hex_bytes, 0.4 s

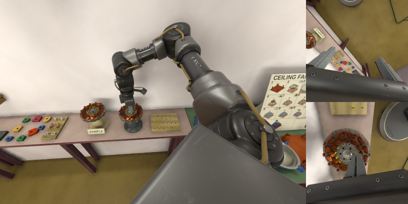R -129 501 467, 1 100 0, 30 0 -95, 2. L -554 193 109, 0 100 0, -69 0 -72, 110. Base. Head -46 43. Camera 691, 0 68 73, 100 0 0

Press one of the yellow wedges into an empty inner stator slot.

8078018177FC7FE7E4F99800800800800800800000800800800800800
